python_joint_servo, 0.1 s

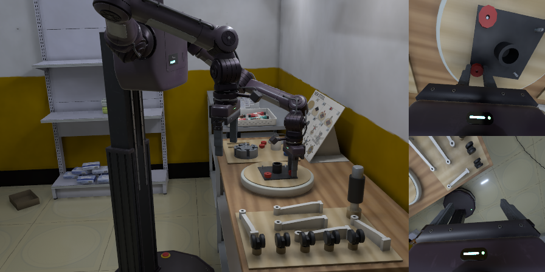R joints -43 126 31 112 -64 17 139, 443 -321 337, 0 0 -100, 0 -100 0, 110. L joints 43 19 -45 49 -71 -47 125, 542 178 67, 0 -1 -100, -53 85 0, 27. Torso joints 849. Base. Camera 798 -1302 693, -38 88 -30, 92 39 -3
right.servo_j([-0.754, 2.203, 0.548, 1.956, -1.115, 0.297, 2.420])
right.gripper.move(0.110)
left.servo_j([0.745, 0.323, -0.787, 0.857, -1.240, -0.815, 2.190])
left.gripper.move(0.027)
torso.move(0.849)
base.move(0.000, 0.000, 0.000)

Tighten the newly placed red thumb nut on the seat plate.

left.servo_j([0.758, 0.326, -0.815, 0.853, -1.241, -0.794, 2.104])
left.gripper.move(0.000)
